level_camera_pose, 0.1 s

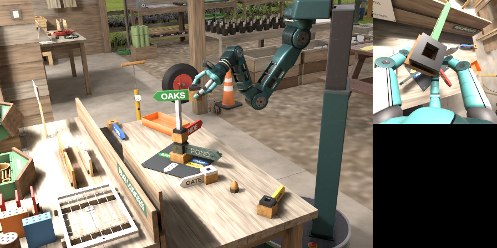R 23 516 1661, -75 66 3, 4 -1 100, 46, tips 0 -60 155, 15 9 154, -15 8 154. Base. Camera 892, -2 38 93, 100 5 0
R506629665425566503504499600046t500500500i500500500m500500500 B500500500

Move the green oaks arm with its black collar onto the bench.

R515638656427566484479499598031t500534496i485491491m516491491
